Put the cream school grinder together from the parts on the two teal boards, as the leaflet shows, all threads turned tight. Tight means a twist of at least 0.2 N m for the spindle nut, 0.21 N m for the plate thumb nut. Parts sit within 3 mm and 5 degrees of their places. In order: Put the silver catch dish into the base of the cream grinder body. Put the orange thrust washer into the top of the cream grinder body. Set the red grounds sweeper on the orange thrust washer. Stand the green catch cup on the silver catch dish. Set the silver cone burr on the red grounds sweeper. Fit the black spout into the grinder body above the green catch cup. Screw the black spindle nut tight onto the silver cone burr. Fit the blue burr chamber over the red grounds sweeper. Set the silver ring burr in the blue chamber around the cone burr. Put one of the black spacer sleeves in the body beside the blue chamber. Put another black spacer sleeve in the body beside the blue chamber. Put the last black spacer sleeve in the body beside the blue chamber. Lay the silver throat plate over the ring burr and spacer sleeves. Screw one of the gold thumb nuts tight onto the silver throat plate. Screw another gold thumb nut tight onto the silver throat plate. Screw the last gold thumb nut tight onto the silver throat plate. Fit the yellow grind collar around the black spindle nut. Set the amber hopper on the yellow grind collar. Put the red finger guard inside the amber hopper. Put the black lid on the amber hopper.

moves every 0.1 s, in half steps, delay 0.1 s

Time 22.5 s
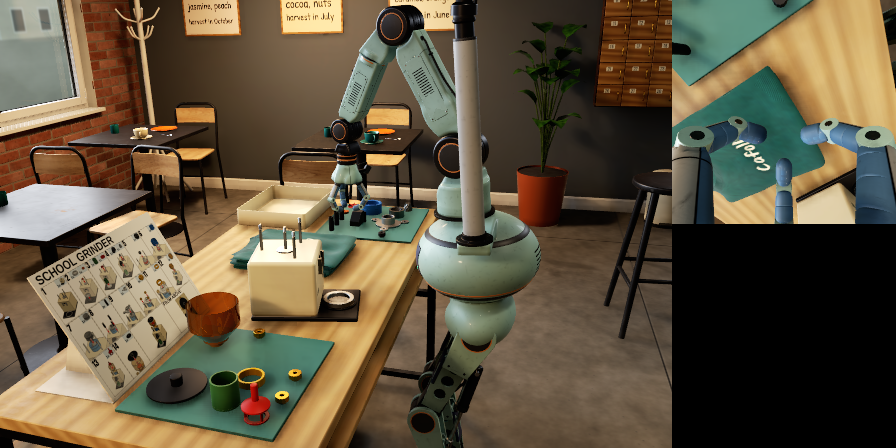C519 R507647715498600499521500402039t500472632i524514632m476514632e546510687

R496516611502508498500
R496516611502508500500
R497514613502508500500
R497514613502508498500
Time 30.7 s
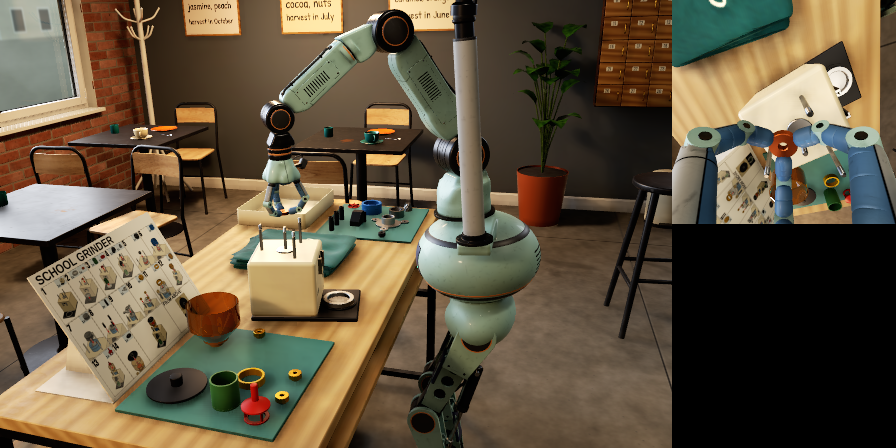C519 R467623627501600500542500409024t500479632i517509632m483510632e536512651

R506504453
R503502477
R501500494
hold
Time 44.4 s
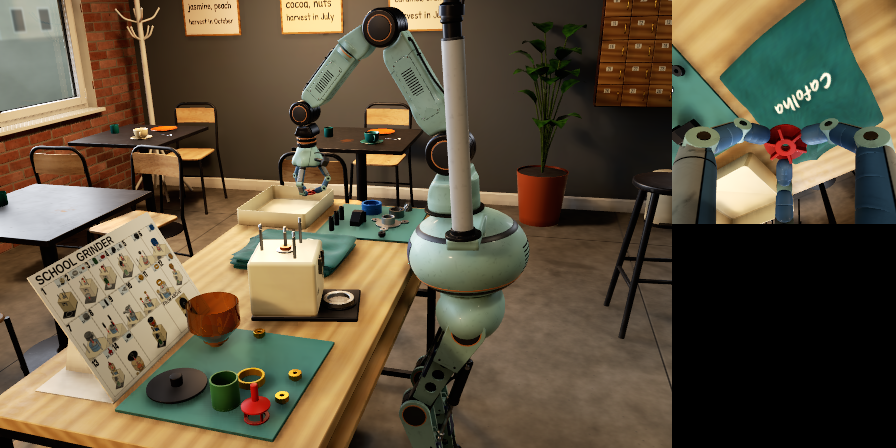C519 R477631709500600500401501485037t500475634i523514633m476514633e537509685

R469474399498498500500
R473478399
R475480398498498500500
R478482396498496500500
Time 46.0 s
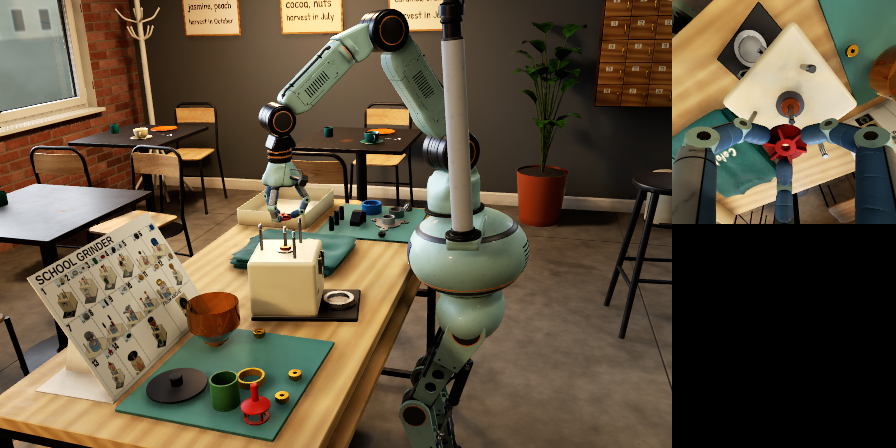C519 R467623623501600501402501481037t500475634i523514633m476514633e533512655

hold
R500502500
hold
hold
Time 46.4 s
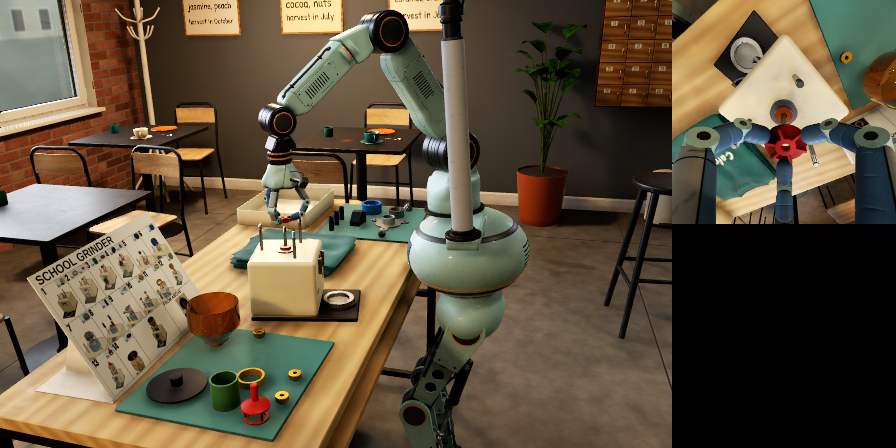C519 R467623620501600500402501481037t500475634i523514633m476514633e533512653

R502512502500502500500
R504522501500506500500
R502524502
R500522500
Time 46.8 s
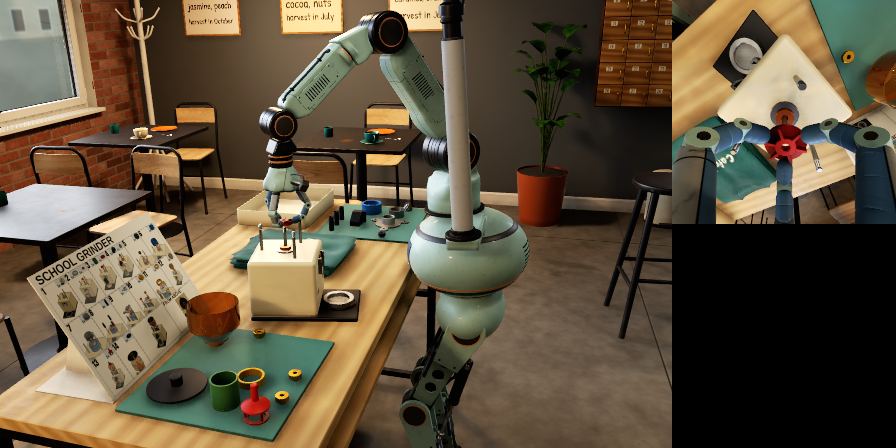C519 R468625620501600500401501483037t500475634i523514633m476514633e532513653

R500526500500502500500
R500532500
R500542500
R500546500
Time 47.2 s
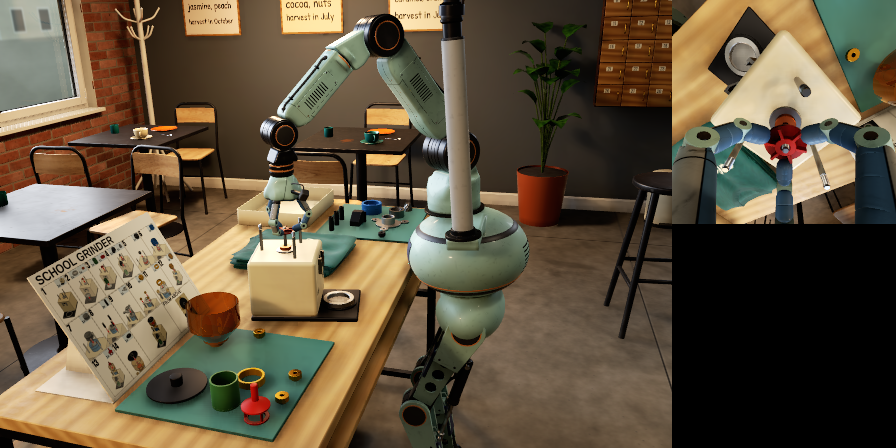C519 R468631620501600500401501485037t500475634i523514633m476514633e529515652

R500540500
R500528500
hold
R500504500
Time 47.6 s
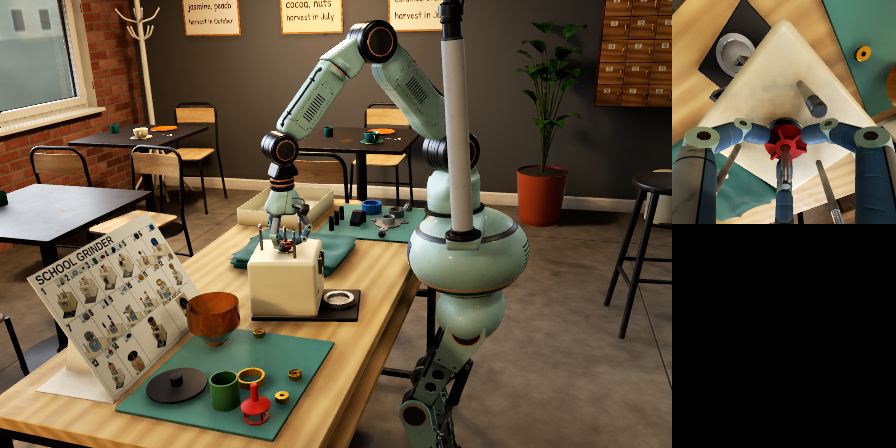C519 R468640621501600500401501485037t500475634i523514633m476514633e525518650

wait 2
Rt500512493i488491493m514492492
Rt500500499i499500500m501500500
Rt500498500i502501500m498501500
Rt500495500i504502500m496502500
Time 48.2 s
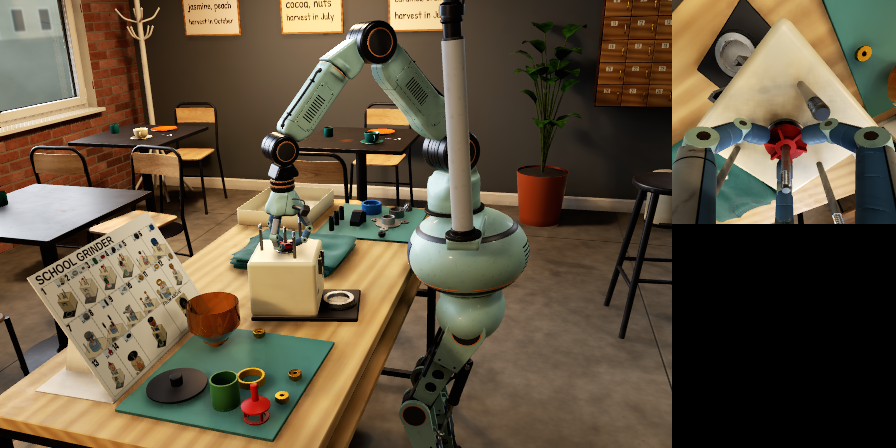C519 R468640621501600500401501485037t500475634i523514633m476515633e525518650

Rt500492502i506503502m494504503
Rt500492501i506502502m494503503
Rt500496500i503501500m498501500
Ri500500499
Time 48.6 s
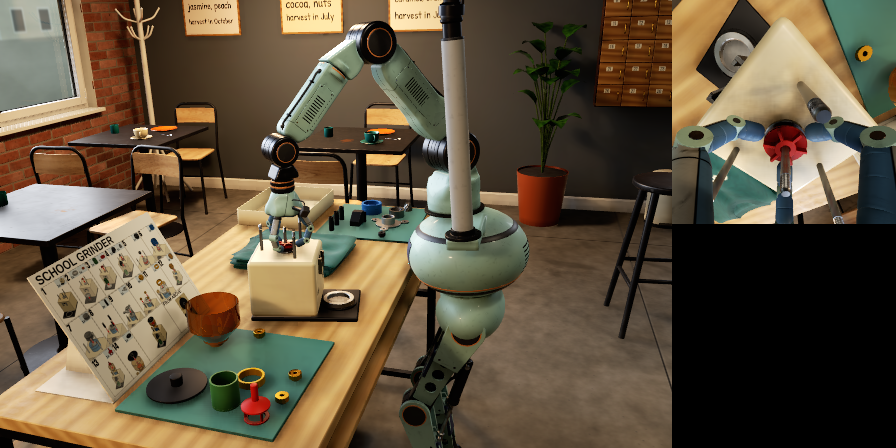C519 R468641620501600500401501485051t500467635i529517635m470518635e525518650

R500490500i499499499m501499498
R500478500
R500464500t500497506i508505512m492504512
R500450500t500491511
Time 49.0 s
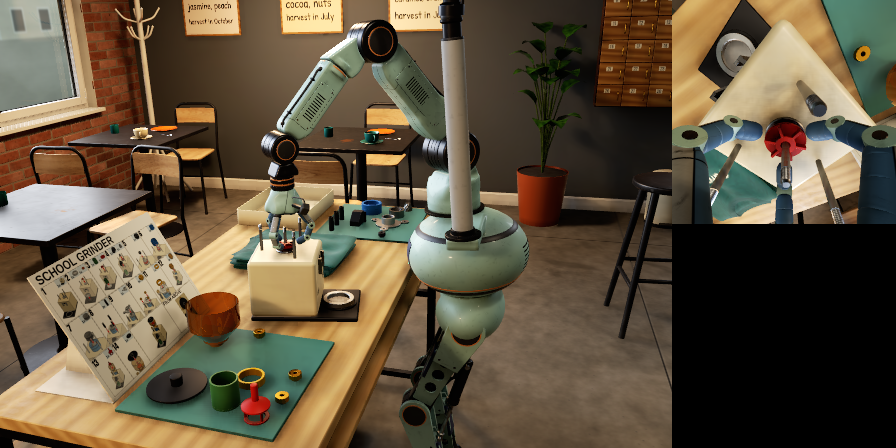C519 R468638621501600500401501485050t500467634i529517634m471517634e526517651

R496438488i507504509
R494426471m498501503
R489424449502502502500
R487432433502506502500
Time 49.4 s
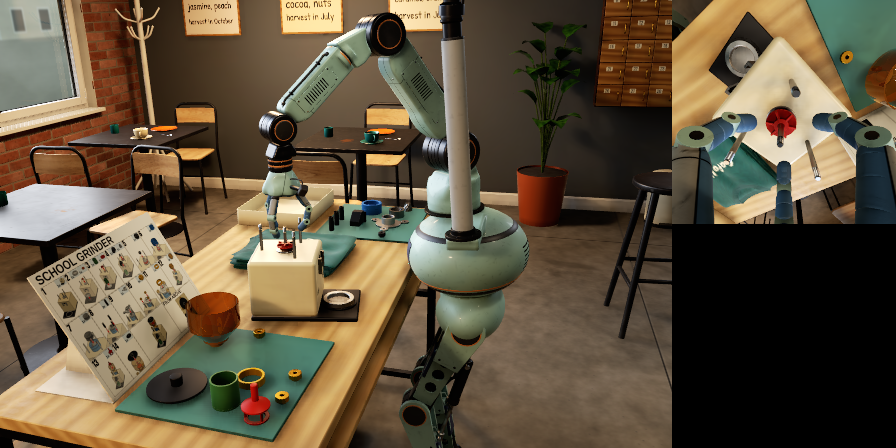C519 R467623616500600500401500485069t500458646i537522645m463522646e532513651

R483446417500506502500t500499500
R480464410498506500500
R479484404498508500500
R481508404498508502500
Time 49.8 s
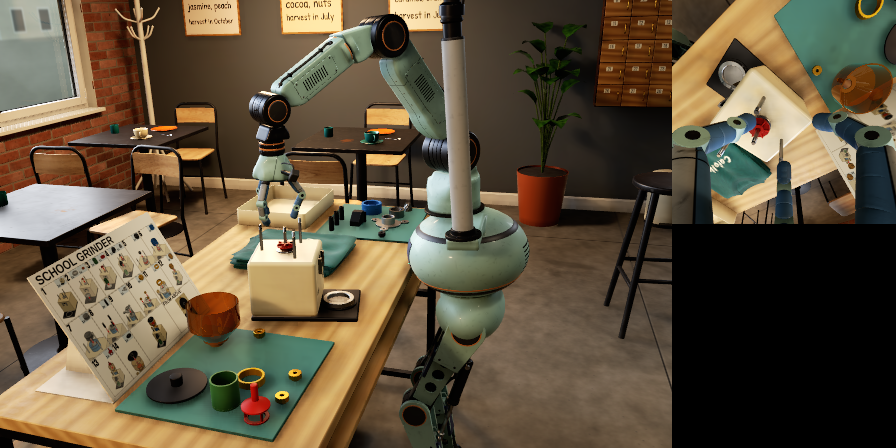C519 R463612598499600501401500490070t500457645i537522645m463522646e530518642

R481530404498506502500
R480544408498506502500
R481554416499508504500
R483560419499508504500
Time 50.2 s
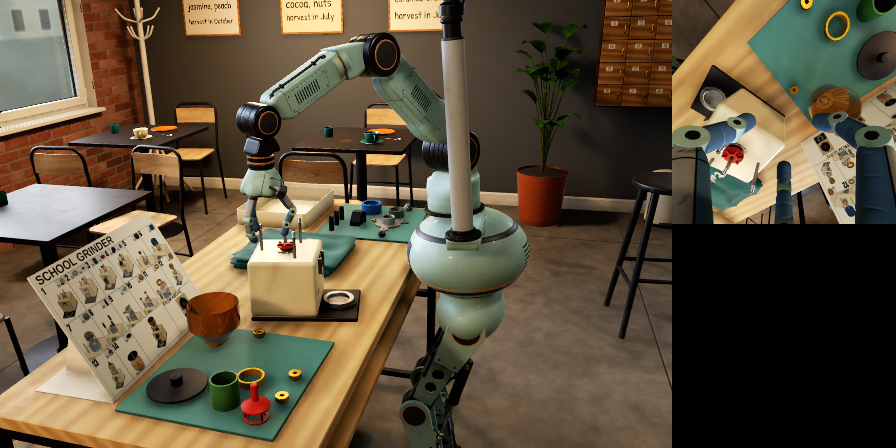C519 R459619577498600501400498495070t500457645i537522645m463522646e523530629

R486566423498506502500
R484574427498506502500
R486574437
R490576451498504502500
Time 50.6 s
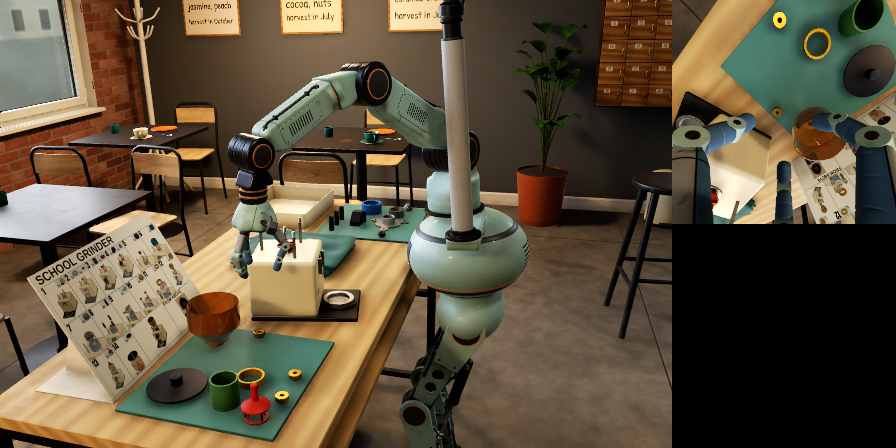C519 R456632563497600501400497500070t500457645i537522645m463522646e518542619

R494568467
R496550482
R497530494
R500512500
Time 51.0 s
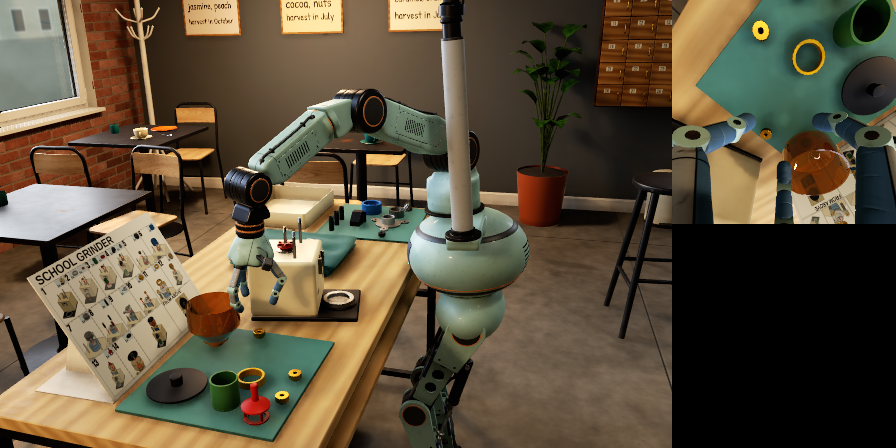C519 R455646555496600501400496502070t500457645i537522645m463522646e515555613

hold
hold
hold
B500501500
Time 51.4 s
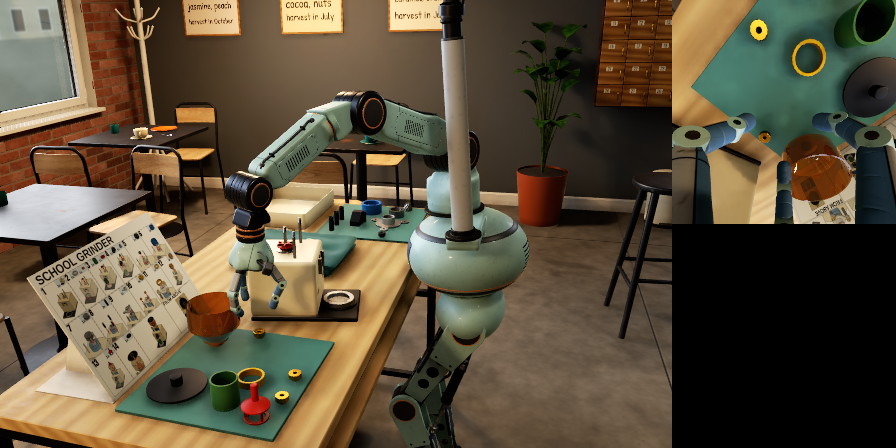C519 R455648555496600500400496502070t500457645i537522645m463522646e515555613

B500506500
B499512500
B499517500
B498523500
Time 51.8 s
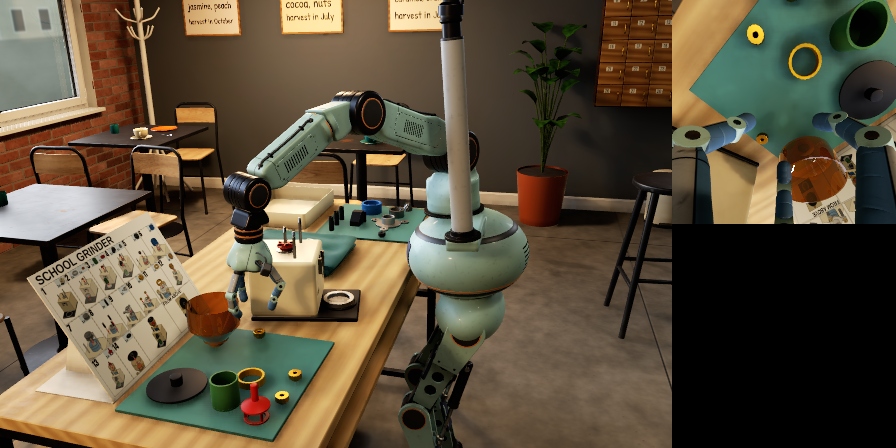C519 R454647552496600500400496502070t500457645i537522645m463522646e515555610

B498527500
B498530500
B498533500
B498535500
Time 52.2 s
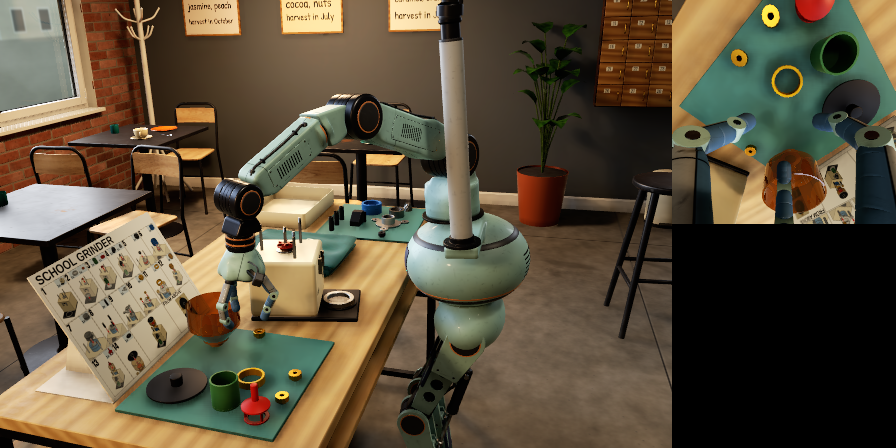C519 R451648538496600500400496502070t500457645i537522645m463522646e511555596

B498535500
B498534500
B498532500
B498530500
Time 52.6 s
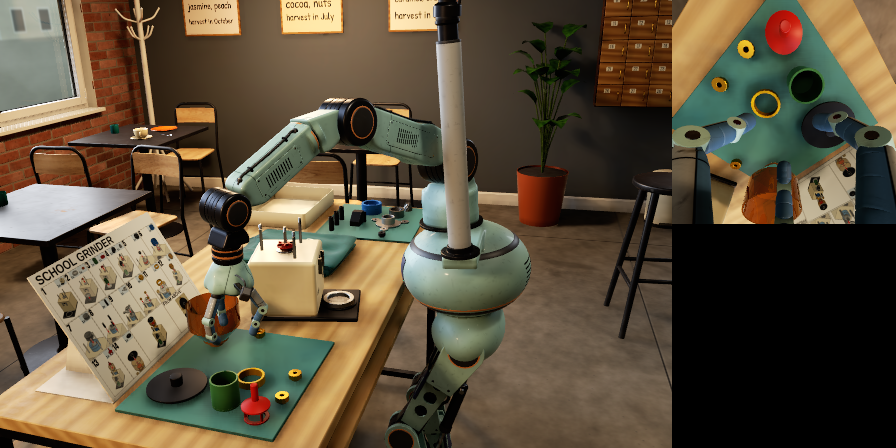C519 R447648523496600500400496502070t500457645i537522645m463522646e507555581

B498526500
B498521500
B499516500
B500511500
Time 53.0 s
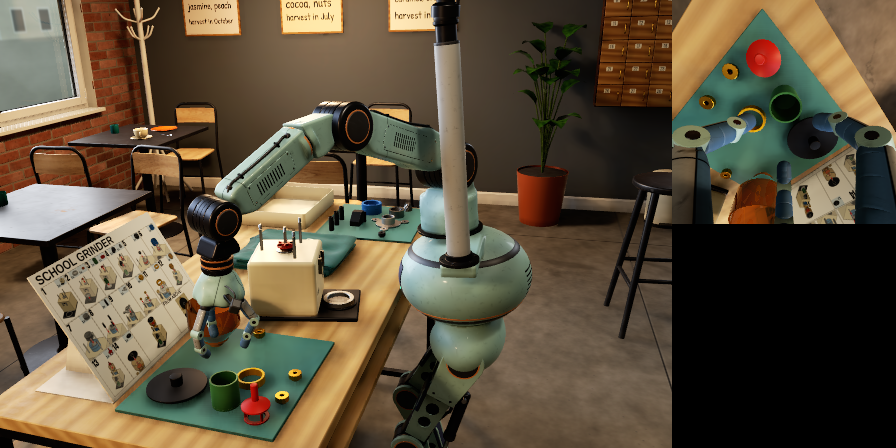C519 R445648514496600500400496502070t500457645i537522645m463522646e505555573

hold
hold
hold
hold
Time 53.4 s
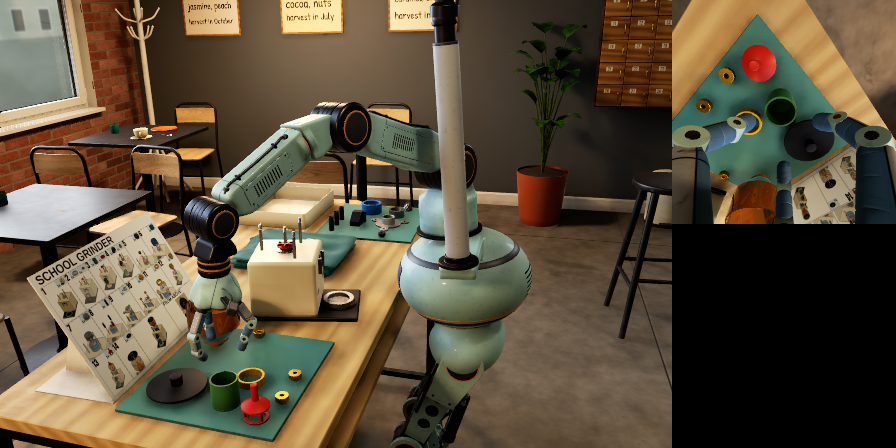C519 R444648512496600500400496502070t500457645i537522645m463522646e504555570

hold
R500510498
R500522500
R502534500
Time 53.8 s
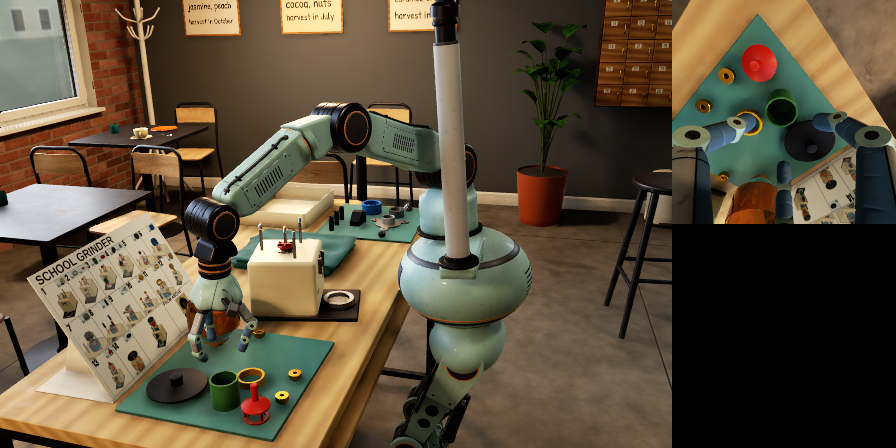C519 R444650512496600500400496502070t500457645i537522645m463522646e504556570

R502540498
R500534498
R500524498
R500512500
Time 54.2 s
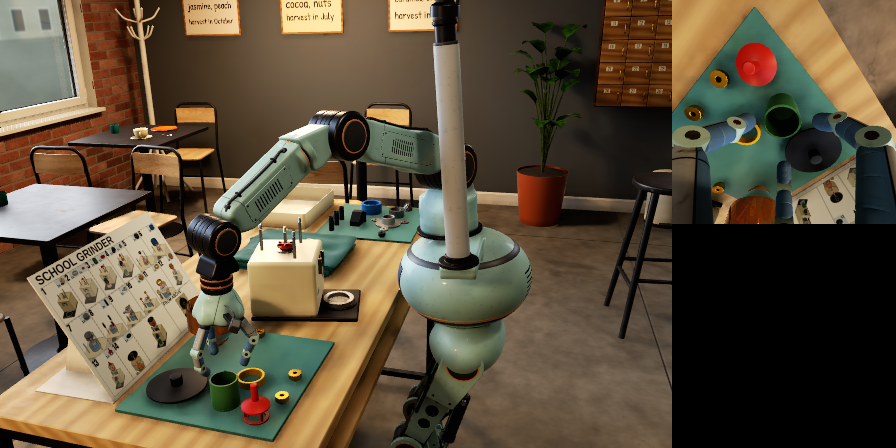C519 R444657512496600500400496502070t500457645i537522645m463522646e503560569

R502506500
hold
R500500500
R500502500
R500514502
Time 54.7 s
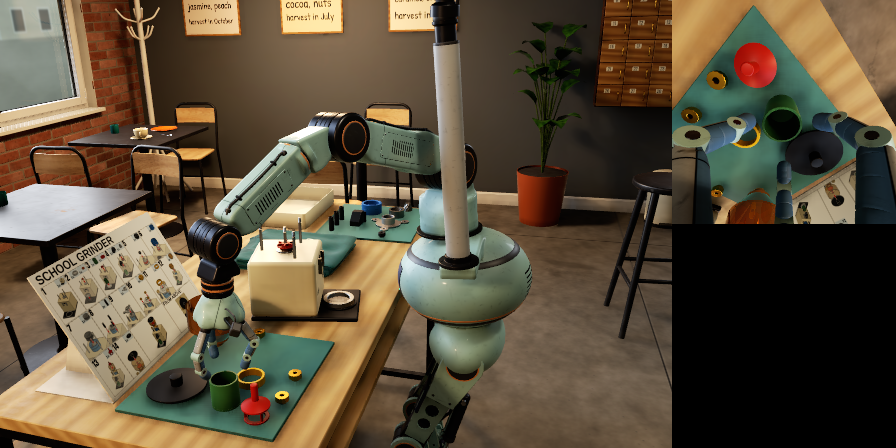C519 R444658512496600500400496502070t500457645i537522645m463522646e503560569

R500528502
R498542502
R498550502
R500544502
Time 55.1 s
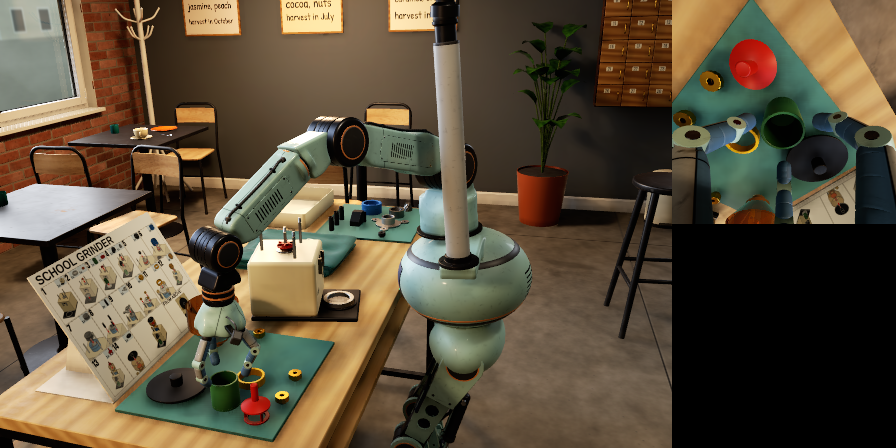C519 R444665512496600500400496502070t500457645i537522645m463522646e502565568

R500530500
R502514500
hold
R500500500
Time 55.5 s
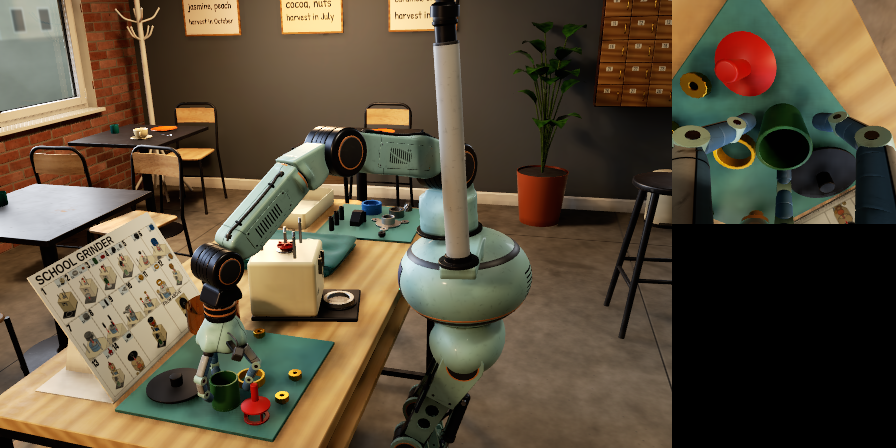C519 R445671513496600500400496502070t500457645i537522645m463522646e501567567

Rt500504496i495497493m505497493
Rt500509492i489494487m510494487
Rt500511488i490494489m510494488
Rt500511491i491495494m509495493
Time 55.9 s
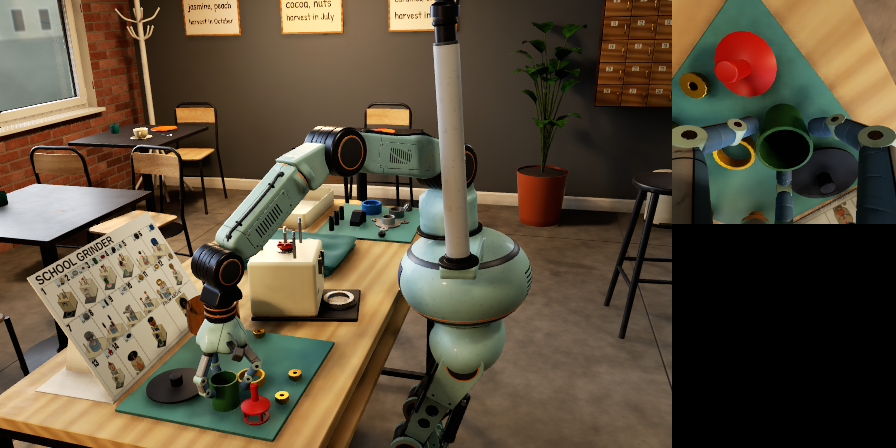C519 R444671513496600500400496502054t500464640i530517637m470517637e501567567

Rt500507497i499499500m501500500
Rt500505503i493496498m507496499
Rt500506502i486492494m513492495
Rt500508500i484490493m516490493
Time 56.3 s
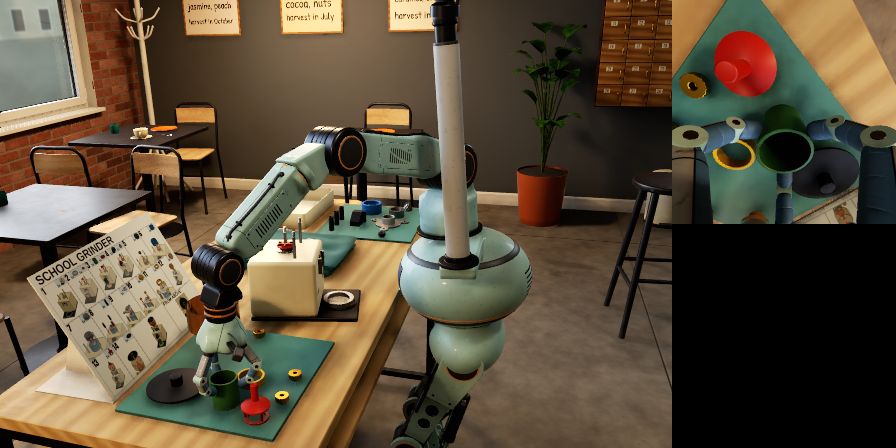C519 R444671513496600500400496502051t500466639i529517635m471517636e501567567

Rt500510497i485492493
Ri486493494m515493494
Ri486494494m515494494
Rt500511496
hold
R500496500
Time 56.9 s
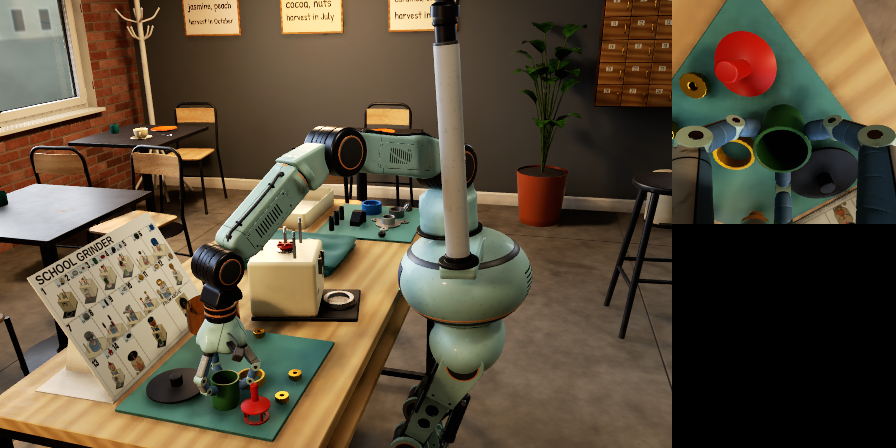C519 R444671513496600500400496502050t500466640i528515635m471515635e501567567

R500484500
R502466502
R508446513
R518430530
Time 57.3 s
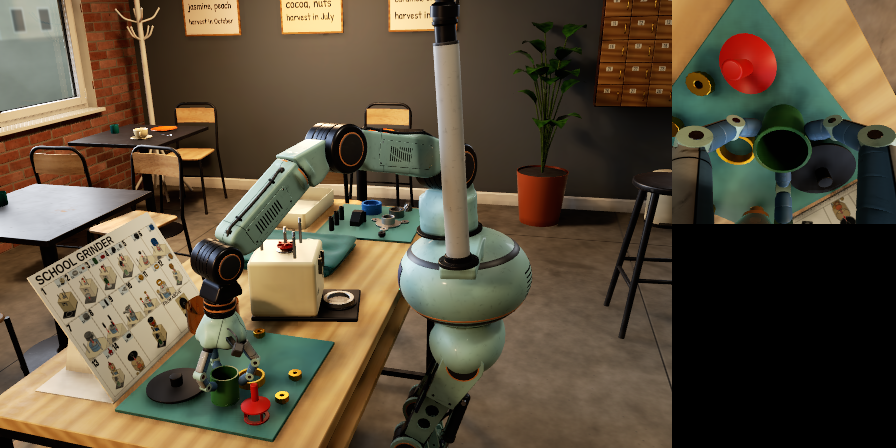C519 R445666513496600500400496502050t500466640i528515635m471515635e503561569

R531428550
R541432569500502500500
R547442581
R550450586502502498500
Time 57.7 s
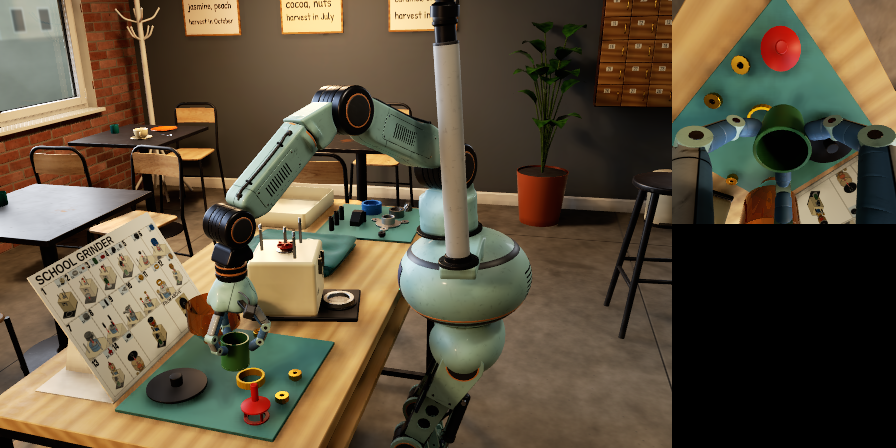C519 R452651525495600500400495503049t500466640i528515635m471515635e509539579

R550456588502504498500t500511496i486495495
R552462588
R554466592
R554468592502502500500
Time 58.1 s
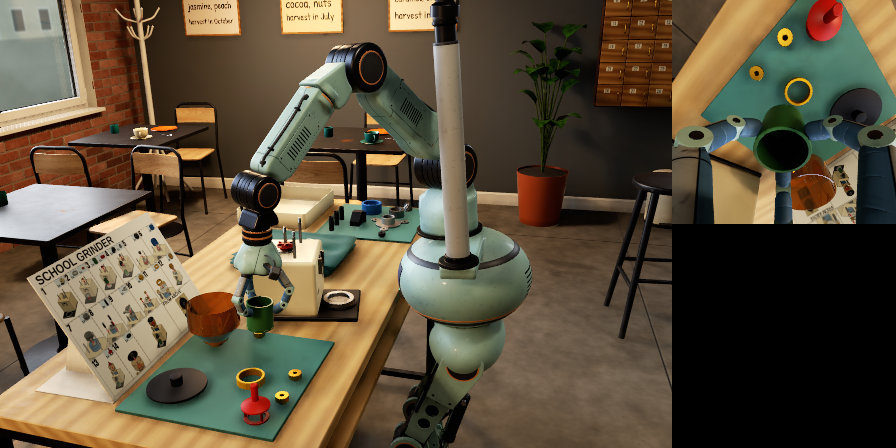C519 R462642542496600500400496504050t500466640i528516635m471516636e515526589

R552468592502504500500
R552470592502504498500
R554470592
R552470590502502498500
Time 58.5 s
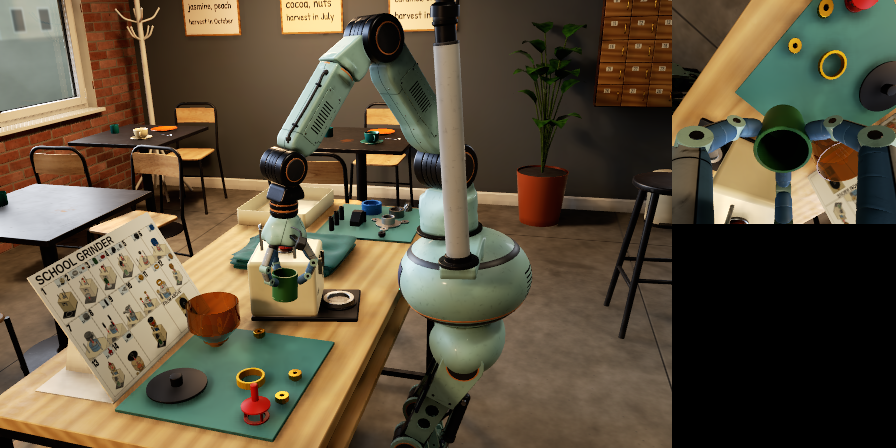C519 R473635562495600500400495506050t500466640i528516635m471516636e525513603

R552468590
R552470590502504500500t500511495m515494495
R550472586
R545474579
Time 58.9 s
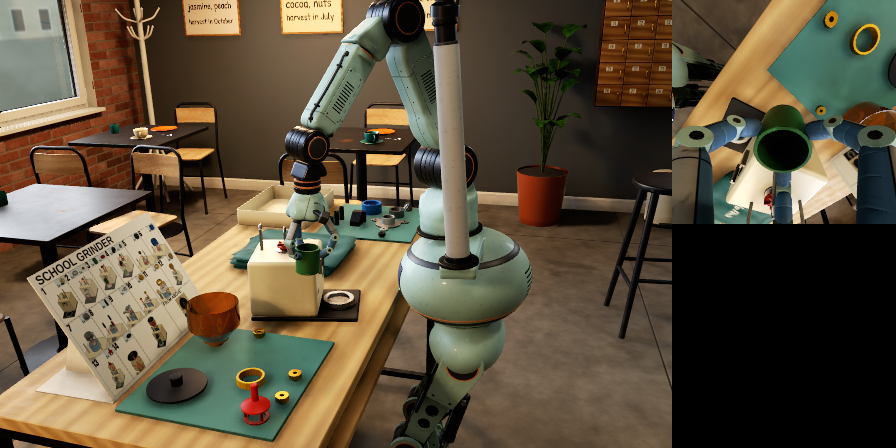C519 R485629581495600500400495508050t500466640i528516635m471516636e539504616

R534480558
R521486538
R509492519
R503498506
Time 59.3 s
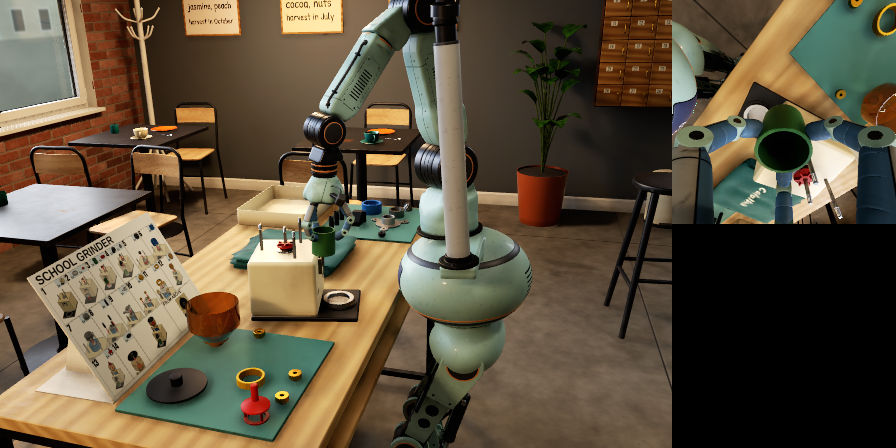C519 R493624595495600500400495509050t500467640i528517635m471517636e551500625

hold
hold
B500499500
B499495500
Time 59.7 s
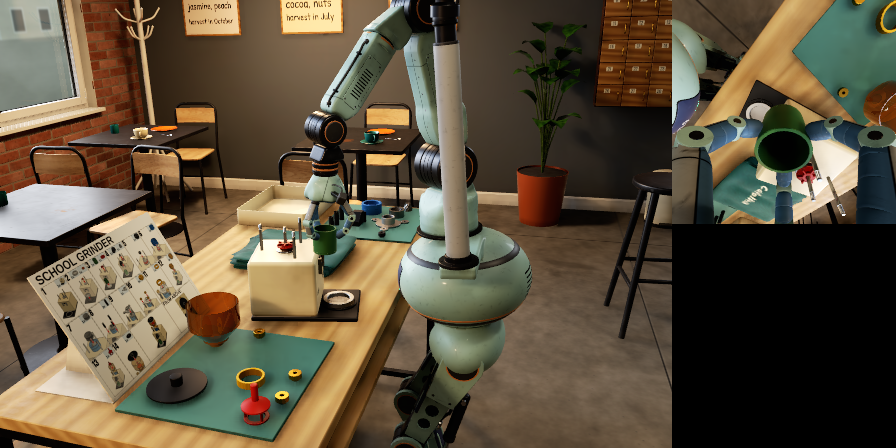C519 R493624595496600501400496509050t500467640i528517635m471517636e551500625

B497489500
B495482500
B493475501
B492471501
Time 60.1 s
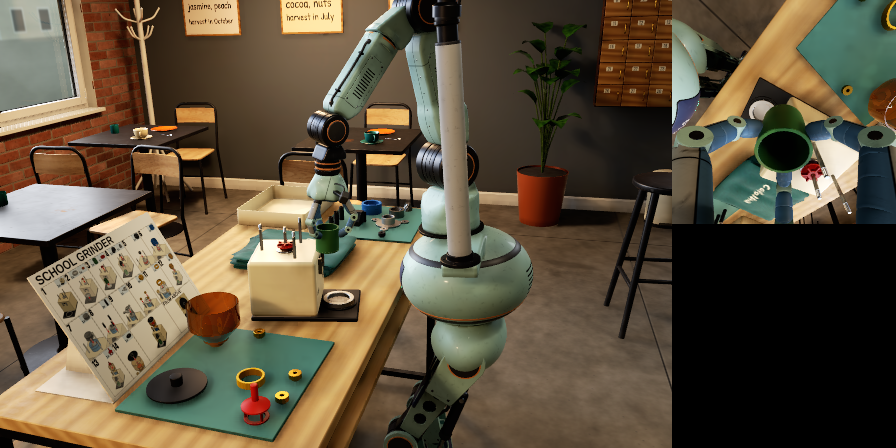C519 R496624600496600501400496509050t500467640i528517635m471517636e555500631

B491469501
B491469501
B492471500
B494475500
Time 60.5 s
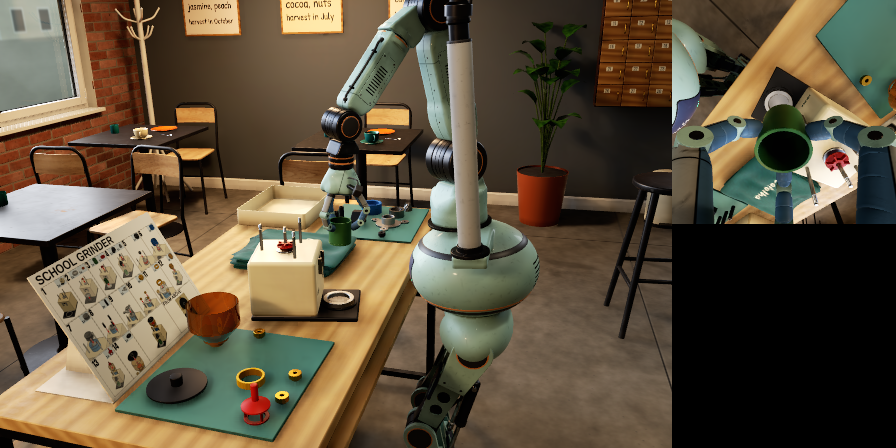C519 R503624611496600501400496508050t500467640i528517635m471517636e561500640

B496483500
B497490501
hold
hold
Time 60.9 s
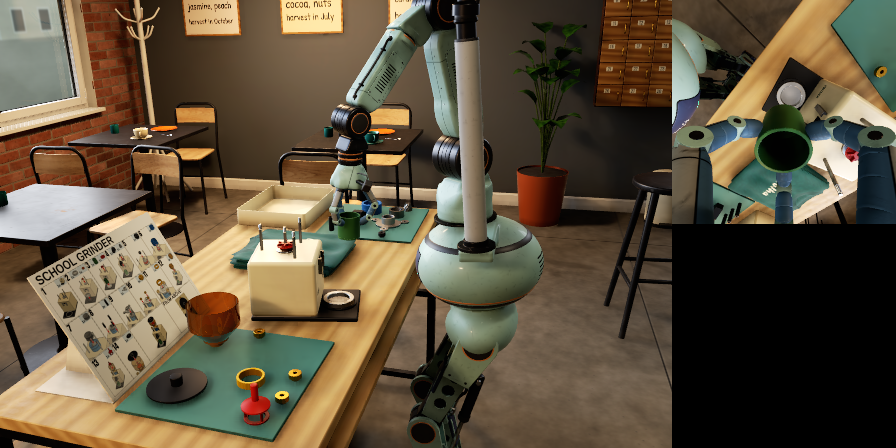C519 R508624618496600501400496508050t500467640i528517635m471517636e565500648

hold
hold
hold
hold
